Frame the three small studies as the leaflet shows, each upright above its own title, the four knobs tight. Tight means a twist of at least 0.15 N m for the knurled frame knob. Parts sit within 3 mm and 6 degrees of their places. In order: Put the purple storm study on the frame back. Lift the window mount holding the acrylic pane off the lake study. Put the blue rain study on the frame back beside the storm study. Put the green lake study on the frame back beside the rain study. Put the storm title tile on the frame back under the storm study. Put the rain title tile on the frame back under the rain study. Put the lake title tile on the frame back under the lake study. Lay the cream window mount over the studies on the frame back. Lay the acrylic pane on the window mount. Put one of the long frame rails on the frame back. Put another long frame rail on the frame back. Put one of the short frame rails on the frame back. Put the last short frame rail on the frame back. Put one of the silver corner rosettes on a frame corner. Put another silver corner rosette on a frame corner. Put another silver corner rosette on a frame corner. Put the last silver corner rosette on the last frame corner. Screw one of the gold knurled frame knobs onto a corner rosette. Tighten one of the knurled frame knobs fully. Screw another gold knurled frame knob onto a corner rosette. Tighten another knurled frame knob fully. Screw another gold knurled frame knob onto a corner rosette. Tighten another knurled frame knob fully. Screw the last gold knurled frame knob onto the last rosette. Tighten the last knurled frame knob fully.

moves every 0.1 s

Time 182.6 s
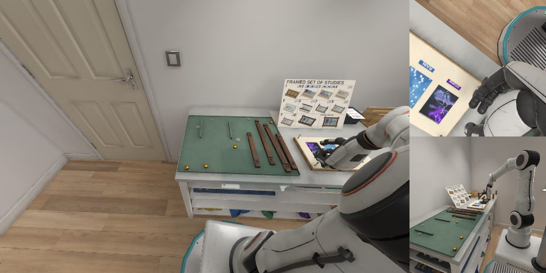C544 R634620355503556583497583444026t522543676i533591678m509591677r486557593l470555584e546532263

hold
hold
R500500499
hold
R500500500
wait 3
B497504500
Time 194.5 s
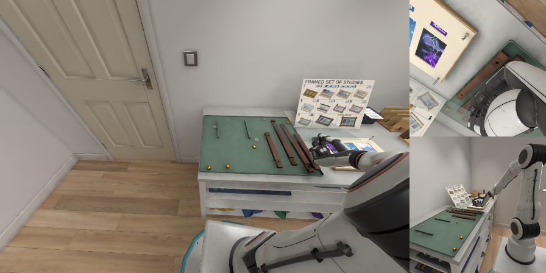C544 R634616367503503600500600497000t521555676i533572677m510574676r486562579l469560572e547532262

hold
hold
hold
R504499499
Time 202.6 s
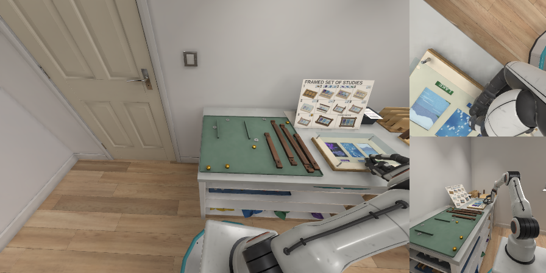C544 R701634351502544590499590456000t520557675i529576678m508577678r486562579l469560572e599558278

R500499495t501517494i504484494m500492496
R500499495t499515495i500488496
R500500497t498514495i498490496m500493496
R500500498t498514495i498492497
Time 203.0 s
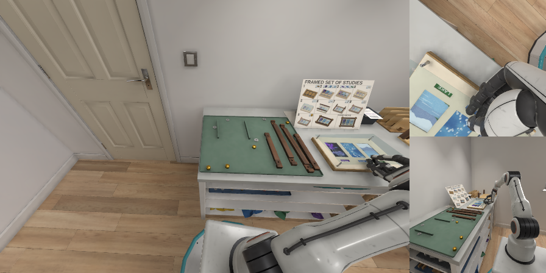C544 R701634350502545589499589455000t521556676i534575678m509576678r486562579l469560572e599557278

R499500498m499494497
R498499497t498513496
R499499497t498512496i498492497
R500499497
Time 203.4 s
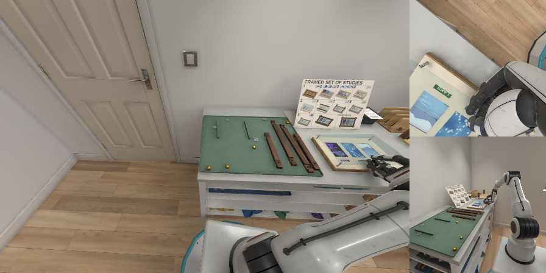C544 R701634349502545589499589455000t520556676i534575678m508576678r486562579l469560572e599557277

hold
R498499497t499512496m500495497
R499499497
R501499497
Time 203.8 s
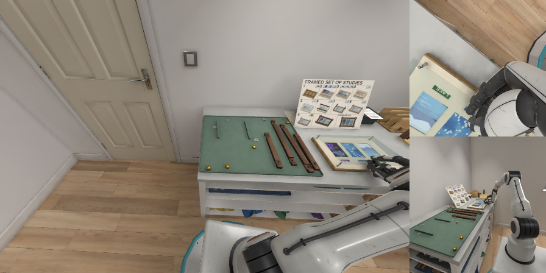C544 R701635349501546589498589455000t520556676i534575678m509576678r486562579l469560572e599557277

R500498497
R498497497
R499497497
hold
hold
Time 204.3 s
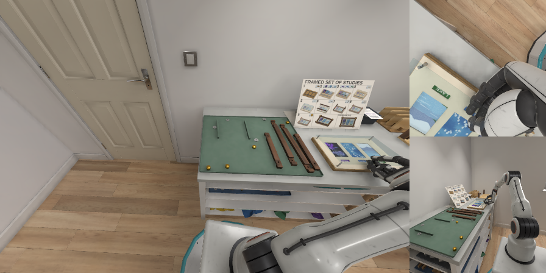C544 R701635348501546589499589454000t520555676i534575678m509576678r486562579l469560572e599557277

R500497497
Rt500511497
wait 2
R501498498
hold
R502497499499501499500
R503497500
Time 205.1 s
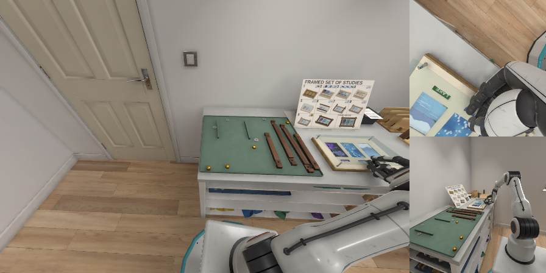C544 R701635349502546589498589454000t520555676i534575678m509576678r486562579l469560572e599557277

R504497499t501512496i498491496
hold
R500497497
R498498497
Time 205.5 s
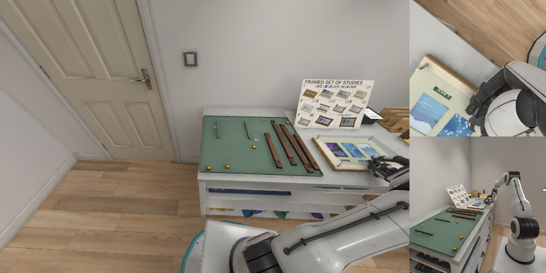C544 R702635349502546589498589454000t520555676i534575678m509576678r486562579l469560572e599558277

R500498497t503511496i497490496
R503497496
R501497496
R498497496
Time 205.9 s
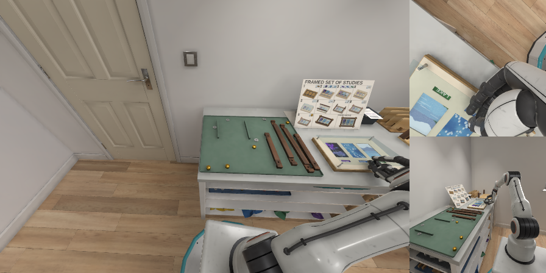C544 R702635348502546589498589454000t520555676i534575678m509576678r486562579l469560572e599558277

R500497496
R502497495500500500500
R500498495
R498497495
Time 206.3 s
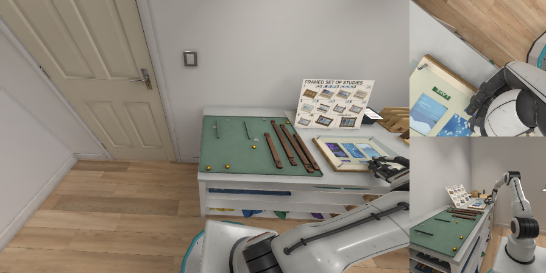C544 R702635348502546589498589454000t520555676i534575678m509576678r486562579l469560572e599558277

hold
R500497496
hold
Rt504512496m500496498
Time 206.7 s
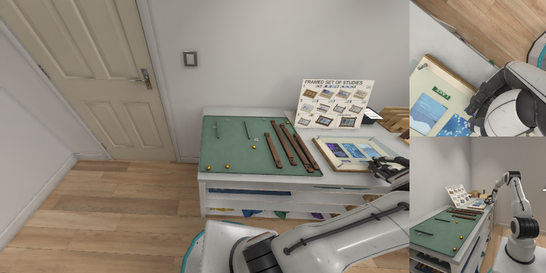C544 R702635347502546589498589454000t520555676i534575678m509576678r486562579l469560572e599557277

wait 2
R501497498
R502497498
R503497499
R504498499500500499500
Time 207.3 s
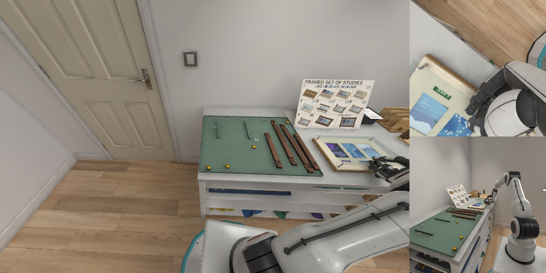C544 R702635348501546589498589454000t520555676i534575678m509576678r486562579l469560572e600558277

R505498498
hold
R500497497
R497497497
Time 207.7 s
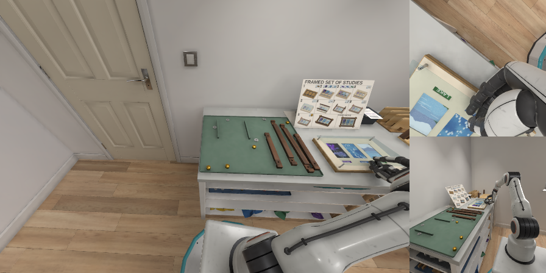C544 R703635348501546589499589454000t520555676i534575678m509576678r486562579l469560572e600558277

R500497497
R503497497t505512497i497489496
R501498496
R498498496
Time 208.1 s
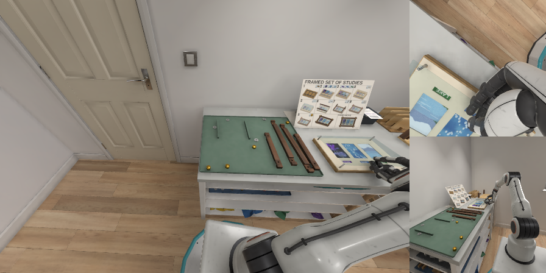C544 R703635347501546589499589454000t521555676i534575678m509576678r486562579l469560572e600558277

R500497496
R503497496
R500497496
R497498495
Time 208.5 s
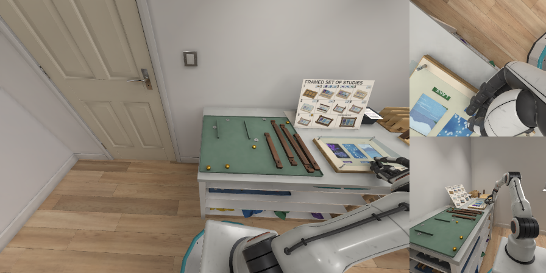C544 R703635347501546589499589454000t521554677i533575678m509576677r486562579l469560572e600558277

R498497496
R500497497
R501497497
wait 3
R502497498
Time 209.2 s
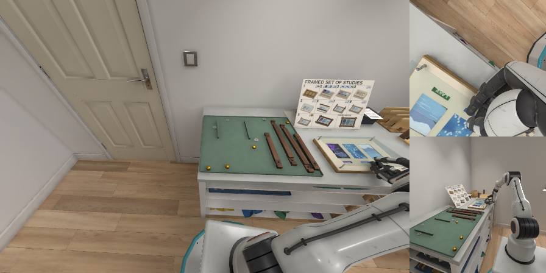C544 R703635346502546589499589454000t522554677i533574678m509575677r486562579l469560572e600558276

R504497499500499500500
R506498499
R506498499500499499500
R506497498
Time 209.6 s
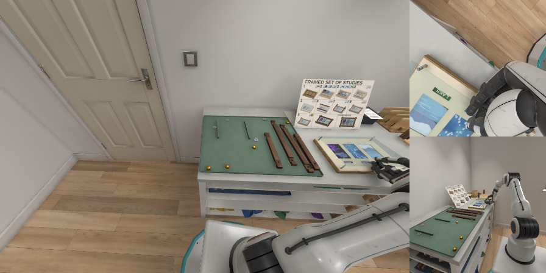C544 R704635347500546589499589454000t521554677i533574678m509575677r486562579l469560572e602560277

R505497498
R500497498
R496497498
R499497497
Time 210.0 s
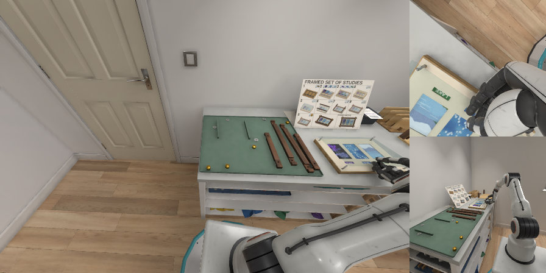C544 R704635346500546589500589454000t522554677i533574678m509575677r486562579l469560572e602560277

R503498497
R500498497i498490496m499498499
R497497496
R500497496
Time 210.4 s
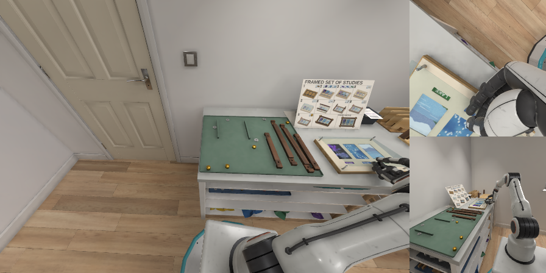C544 R704635346500546589500589454000t522554677i534574678m508575677r486562579l469560572e601560276

R503498496
R500498496
R497497495
R498497496
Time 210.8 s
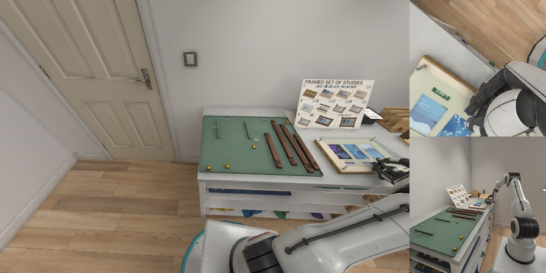C544 R704635345500546589500589454000t522554677i534574678m508575677r486562579l469560572e601560276

R500497497
R501497497t502513496
hold
hold
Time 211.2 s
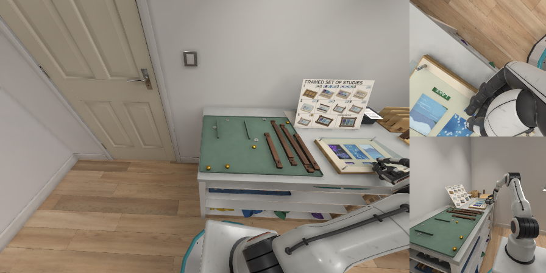C544 R704635345500546589499589454000t522554677i534574678m508575677r486562579l469560572e602560276

R502495498503500500500
R504492499506499500500
R506490500509499499500
R508488501511499499500
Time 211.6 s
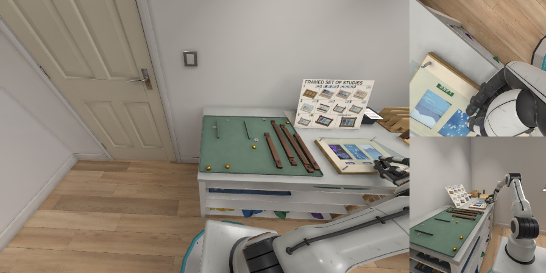C544 R706632346498537593500593463000t521554677i534574678m508575677r486562579l469560572e603561275

R508487502512498499500m501499500
R507486503512498500500
R505485503512499500500
R503483503512500499500
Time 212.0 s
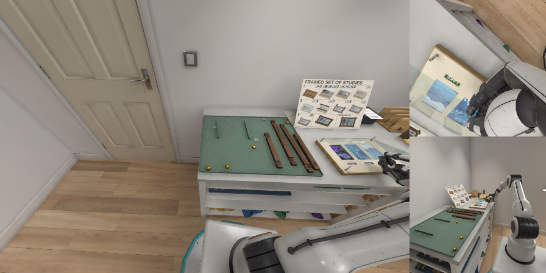C544 R708627348496523597500597477000t521554677i534574678m509575677r486562579l469560572e606563273

R501481503512500499500
R501480503513500500500
R501482502512499500500
R501484500510499500500
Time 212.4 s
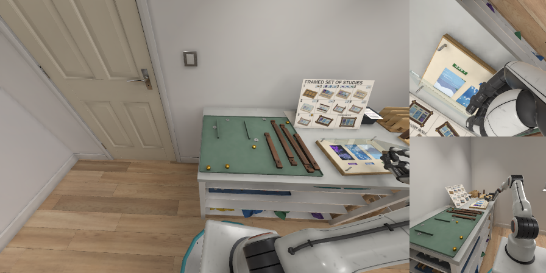C544 R708620349495506600499600494001t523555677i535577679m509578679r486562579l469560572e606563270

R500490499504499499500
R500499498497499498500t500512496m499494497
R499507498493499499500
R499512498491500499500
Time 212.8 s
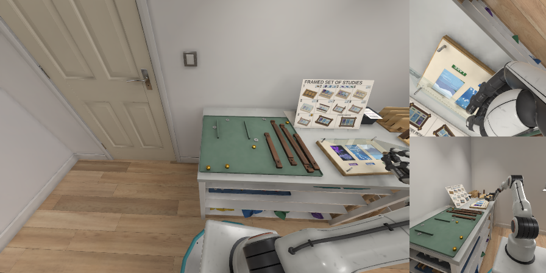C544 R708621348494513599500599487000t523555676i534576678m509576678r486562579l469560572e607564271

R498515497489500499500
R499516497488500499500m500498499
R499514499488500499500
R499513501488500499500
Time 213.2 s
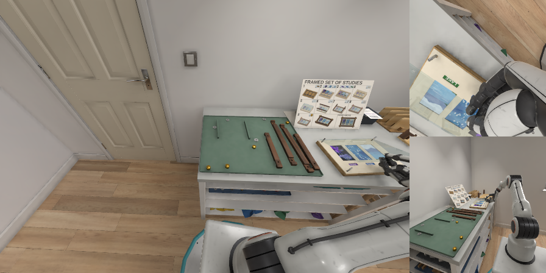C544 R708628347495530595501596470000t522556676i534575678m509576678r486562579l469560572e606564273

R499512503488499499500
R499512504489499499500
R499510505490500499500
R499508505492500499500
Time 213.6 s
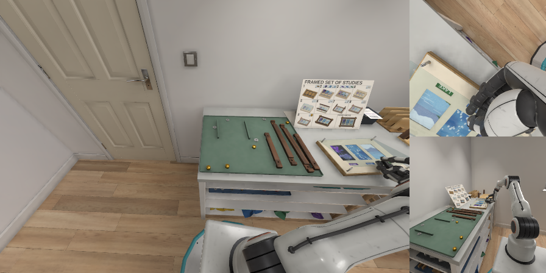C544 R708633346495544590502590456000t522557676i534575678m509577678r486562579l469560572e607565277

R499505505
R499503504498500500500
R498502503
R498501503
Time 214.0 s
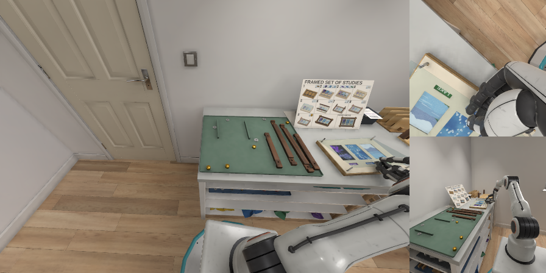C544 R709634347495546589502589454000t522557676i534575678m509577678r486562579l469560572e607566278

hold
R499502503500498500500t500509497m499496498
R499503503499497500500t500507498i498492497m500497499
R499503502499496500500t500502500i499497499m500499500
R499502501499496500500t500499500i500501500m500501500
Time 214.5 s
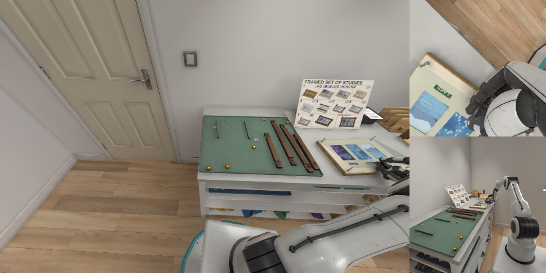C544 R709635346492547588504588453000t522557676i534576678m509577678r486562579l469560572e608568278

R499501500i500501500m500501500
R498499499498499499500t500498500i500501500m500502500
R498498498497500499500t500497500i500501500m500502500
R499497497496500499500t500494500i500507500m500506499r500499502l500499502
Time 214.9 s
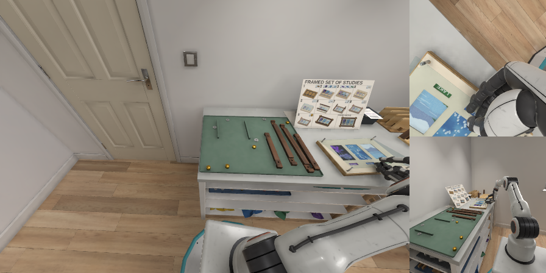C544 R708634346491549587506587451004t522554676i535579679m509580679r486562579l469560572e608568278

R500498497494500500500t500488500i501516500m500511499r500500505l500500504
R499498498492500500500t499491500i500516499m500511499r500499506l501498504
R499500497491500499500t499494501i499507499m500509500r500495507l501497507
R499499497492499498500i498498499m500504499r500497508l501498505
